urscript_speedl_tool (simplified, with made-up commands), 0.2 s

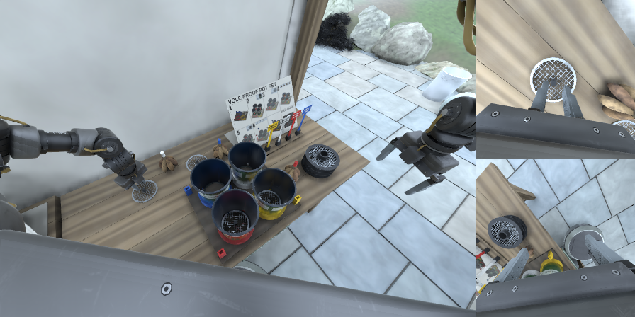R 465 435 274, 0 100 0, 20 0 -98, 110. L -439 689 373, -14 99 7, 45 -1 89, 28. Base. Camera 751, 0 80 60, 100 0 0

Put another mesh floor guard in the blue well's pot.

right: speedl(in_tool([0.000, 0.000, 0.000, 0.00, 0.00, 0.00]), a=5)
right: rq_move(0)
left: speedl(in_tool([-0.011, -0.015, 0.064, 0.03, -0.02, 0.05]), a=5)
left: rq_move(191)
set_base([0.000, 0.000, 0.00])
